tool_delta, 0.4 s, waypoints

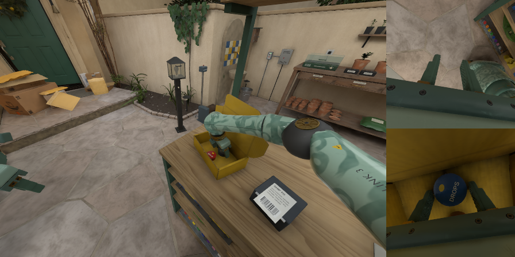R 152 490 459, 31 94 14, 41 0 -91, 67. L -474 363 196, 2 97 24, 99 1 -14, 39. Base. Head 0 37. Camera 513, 0 60 80, 100 0 0

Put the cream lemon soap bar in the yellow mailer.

R500500487500500500499 L500500500500500500500 B500500500
